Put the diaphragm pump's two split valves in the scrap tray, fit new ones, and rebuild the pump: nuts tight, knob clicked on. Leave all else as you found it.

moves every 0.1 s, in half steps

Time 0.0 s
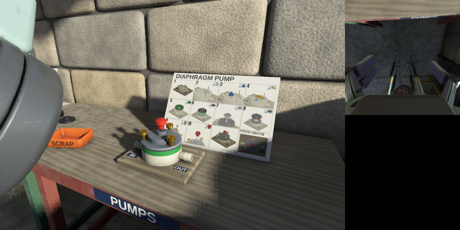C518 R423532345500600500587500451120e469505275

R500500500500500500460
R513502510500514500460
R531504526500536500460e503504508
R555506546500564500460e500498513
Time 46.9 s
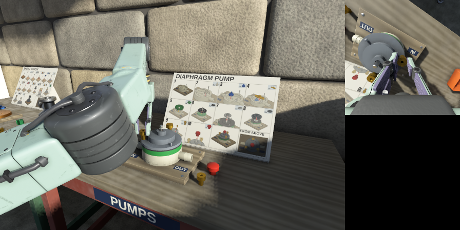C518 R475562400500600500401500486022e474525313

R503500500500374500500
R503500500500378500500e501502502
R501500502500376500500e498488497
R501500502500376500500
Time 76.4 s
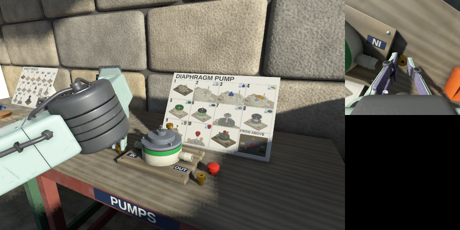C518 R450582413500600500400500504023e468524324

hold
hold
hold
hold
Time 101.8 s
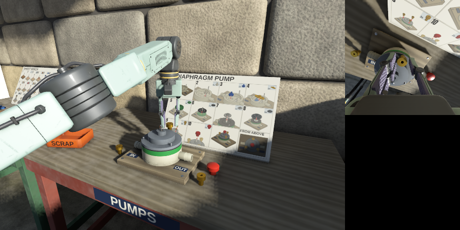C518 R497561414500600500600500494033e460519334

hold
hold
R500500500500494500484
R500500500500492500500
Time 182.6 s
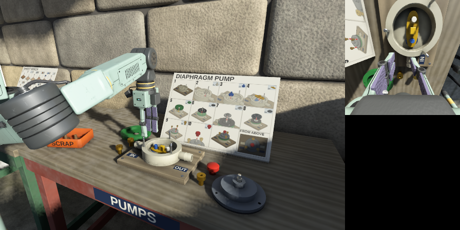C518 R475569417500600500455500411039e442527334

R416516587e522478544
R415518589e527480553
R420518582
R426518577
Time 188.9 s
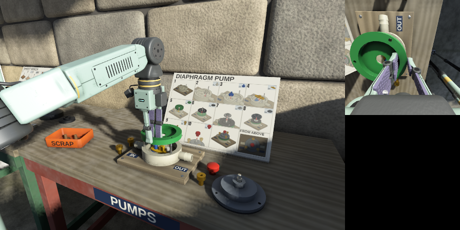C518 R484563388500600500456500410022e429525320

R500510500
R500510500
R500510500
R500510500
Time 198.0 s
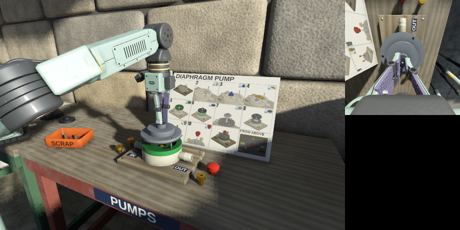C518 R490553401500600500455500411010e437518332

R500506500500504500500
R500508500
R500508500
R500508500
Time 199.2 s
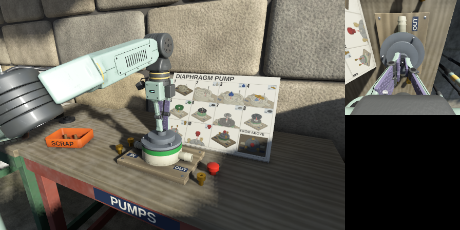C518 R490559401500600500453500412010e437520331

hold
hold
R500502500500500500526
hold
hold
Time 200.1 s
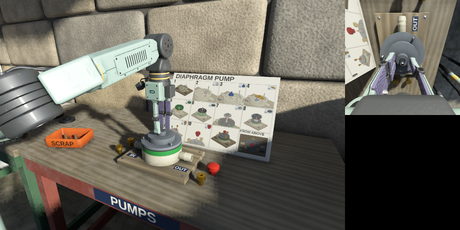C518 R490560401500600500453500412036e437521331

R500478500
R497460502500498500500
R488454510500488500500
R473462521500478500500
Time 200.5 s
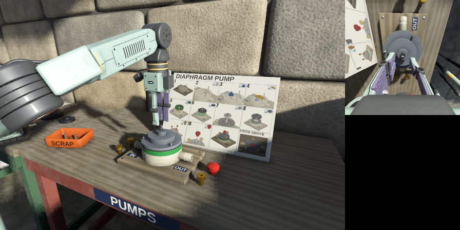C518 R488552402500600500458500409036e437518332

R452490539500470500500
R436518554500466500500
R427542559500464500500e511514504
R425552560501464502500e513516507
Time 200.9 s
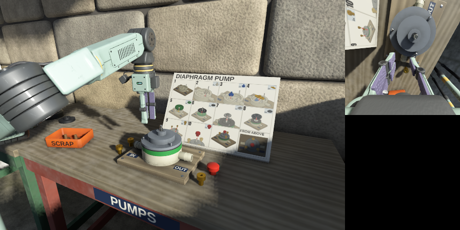C518 R475556413501600500481500402036e438519333

R427556559500464503500
R430558556500466503500
R436558551501468502500
R447552542501472502500
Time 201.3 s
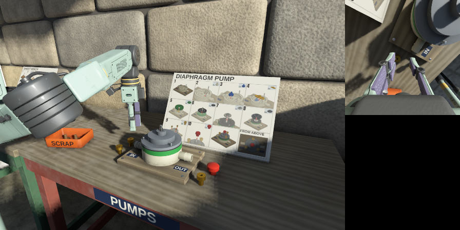C518 R461568424500600500505500400036e443523337

R464544529500478500500
R480534516500484500500
hold
R498504501
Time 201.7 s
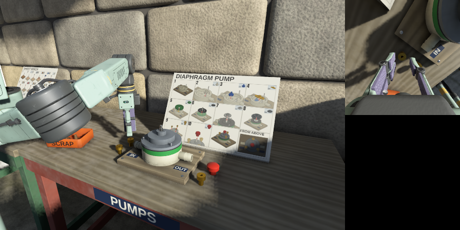C518 R457574427500600500515500401036e445527339

hold
R500500500
R500504500
R500518500
R500532500
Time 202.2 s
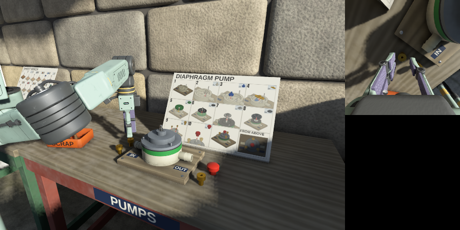C518 R457576427500600500515500401036e446527339

R500534500
R498528501
R500520500
R500516500
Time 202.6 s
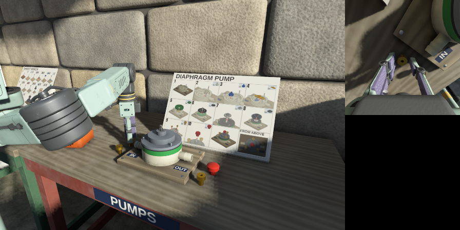C518 R457582427500600500515500401036e446530338

hold
hold
hold
R500500500500500500481
hold
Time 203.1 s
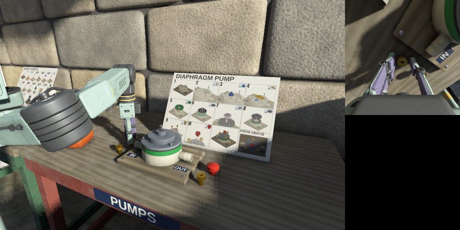C518 R457582427500600500515500401034e446531338

hold
hold
hold
hold
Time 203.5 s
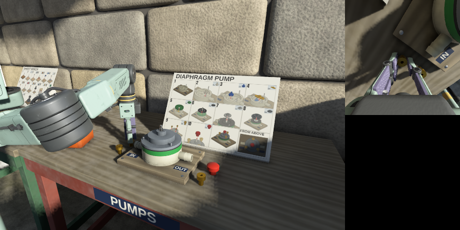C518 R457582427500600500515500401023e446531338

hold
hold
R500498500
R500486500
R500474500
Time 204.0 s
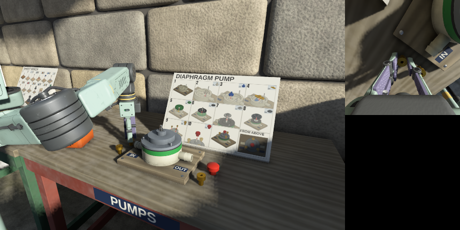C518 R457581427500600500514500401023e446530338

R500462500
R504450499500496500500
R525434493500482500500
R550424483500470500500e495480504
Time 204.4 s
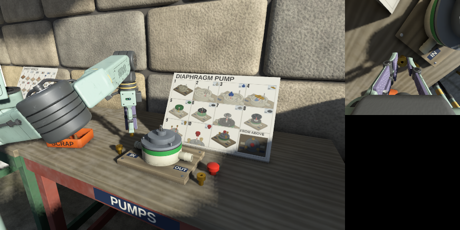C518 R460569426500600500522500403023e446527339

R577432474500464500500e497486502
R596446469500462500500e491470505
R606456466500462500500e496478508
R606460466499464498500e505488516
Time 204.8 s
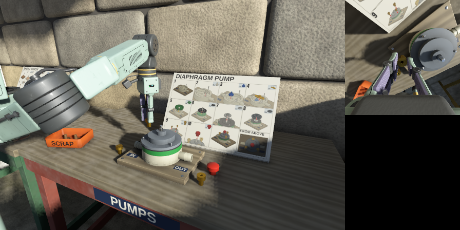C518 R480558420499600501547501412023e445522340

R597468468500468497500e513502520
R586478473500470497500e513502520
R562500481499474498500
R540520489498480497500
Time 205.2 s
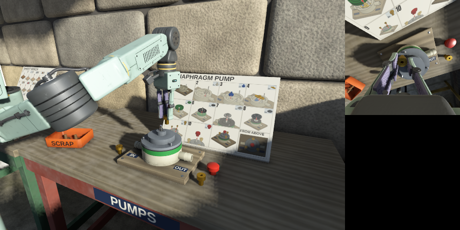C518 R495555415499600500564501423023e447523344

R517526496
R504518499
R500510500500500500500
R500504500
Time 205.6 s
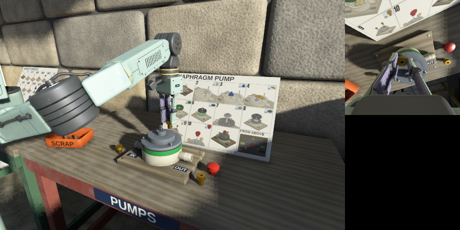C518 R497558414500600500566500425023e448525344

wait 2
R500500500500498500500
R500502500500488500500
R500506500500482500500
R500508500500486500500
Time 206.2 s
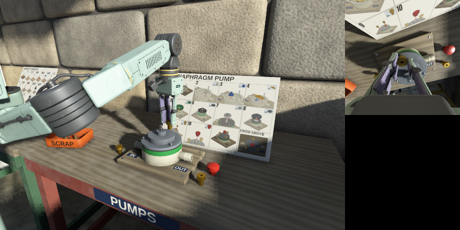C518 R497559414500600500571500430023e448526343

R500510500
R500510500
R500508500
R500504500
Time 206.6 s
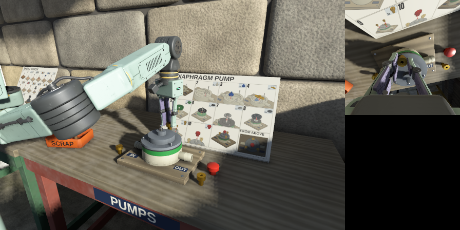C518 R497561414500600500573500432023e448527343

hold
hold
R500502500500504500500
R500502500500516500500
R500502500500556500500
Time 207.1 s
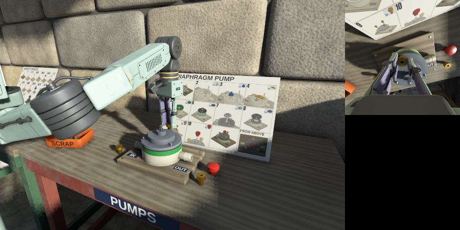C518 R497561414500600500567500426023e448527343

R500502500500598500500
R500502500500622500500
R500502500500626500500
R500502500502628499500e485468497
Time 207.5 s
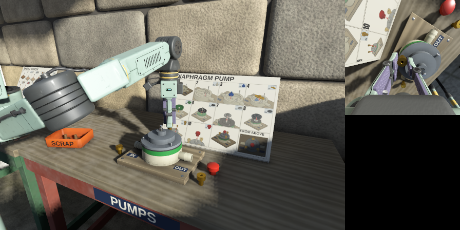C518 R497561414500600500489500401023e446523343

R501502502502626499500
R501502502500626500500e490478500
R501502502500626500500e496492501
R501502502500628500500
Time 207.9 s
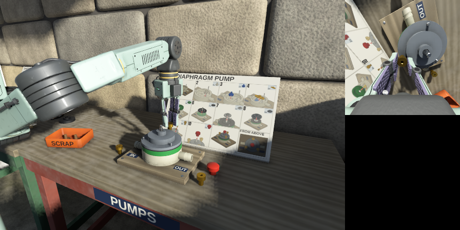C518 R496561414500600500415500447023e444518343

R501502502500628500500e502504499
R501502502500626500500
R501502502500626500500e504510499
R503502500500626500500
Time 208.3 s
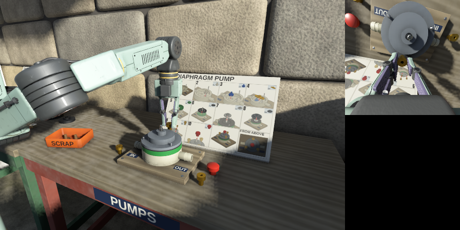C518 R496561414500600500406500533023e444518343

R503502500500624500500e504510499
R502502499500628500500
R502502499500628500500e502506499
R502502499500626500500e500502500
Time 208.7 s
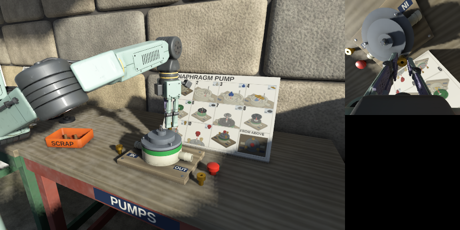C518 R497561414500600500467500594023e444518343

R502502499500626500500e500500500
R500502500500628500500e502502499
R500502500500624500500
R500502500500626500500e503506500
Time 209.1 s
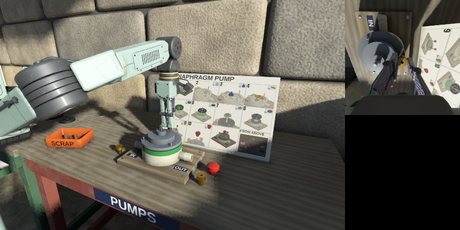C518 R497561414500600500553500585023e444517343

R499502498500626500500
R499500498501628502500e504512499
R499500498501628502500
R500500500500626500500e501498502
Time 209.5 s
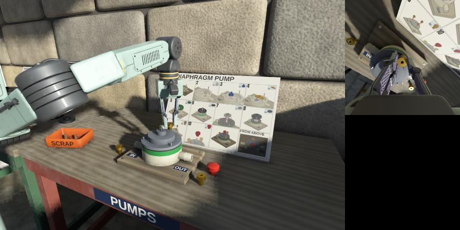C518 R497561414500600501599500510023e444518342

R498500501498620501500e501498502
R498500501500576503500
R498500501501530502500
hold
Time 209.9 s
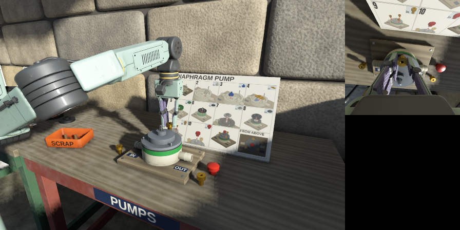C518 R497561414500600500594500465023e444517343

hold
R498500501500494500510
R498500501500484500500
R500500500500444500500e510522500
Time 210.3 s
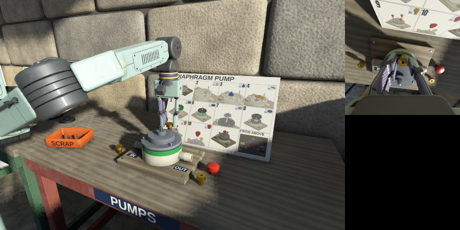C518 R496561414500600500597500474033e444517343

R500500500500402500500
R500502500500380500500
R500500500500372500500
R500500500500372500500e506514501
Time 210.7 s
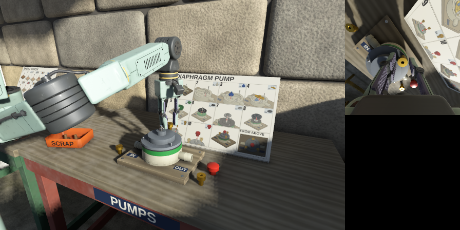C518 R497561414500600500584500555033e447524342

R500500500500374500500e501502502
R500500500500372500500
R500500500500374500500e498494501
R500500500500376500500
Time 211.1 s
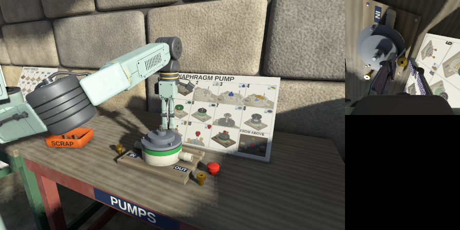C518 R497561414500600500509500600033e447525343

R499500498499374498500e497494500
R500500500500374500500e500498500
R500500500500374500500
R500500500500372500500e499498498
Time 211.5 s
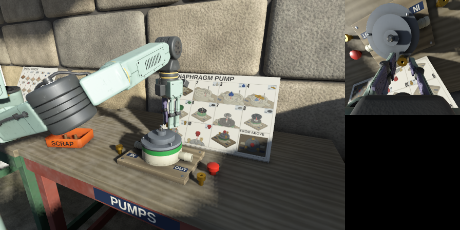C518 R496561414500600500428500569033e447525343

R500502500500372500500
R500500500500374500500e497496500
R500500500500374500500e497494500
R500500500500374500500
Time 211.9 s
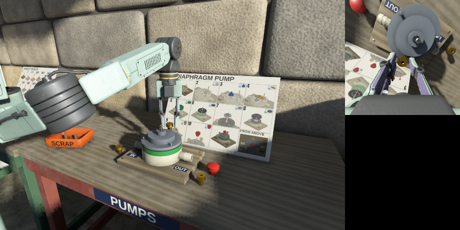C518 R497561414500600500401500487033e447524343

R500498500500374500500e497494500
R500500500500374500500
R500500500500374500500e500502500
R500500500500376500500e499498498
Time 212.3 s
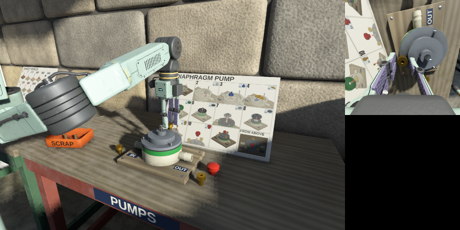C518 R497561414500600500449500414033e447525343

R500500500500372500500
R500500500500374500500e499498498
R500502500500374500500e497494500
R502500499500374500500
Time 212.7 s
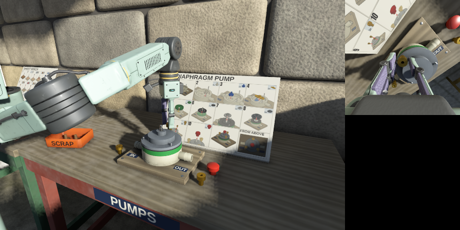C518 R497561414500600500536500407033e447524343

R500498500500384500500
R500500500500424500500
hold
R500500500500494500500
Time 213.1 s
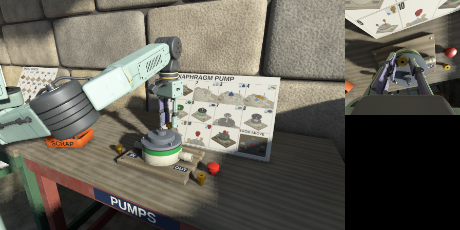C518 R497561414500600500573500432033e448527343

hold
hold
R498500501500504500484
R498500501500508500500
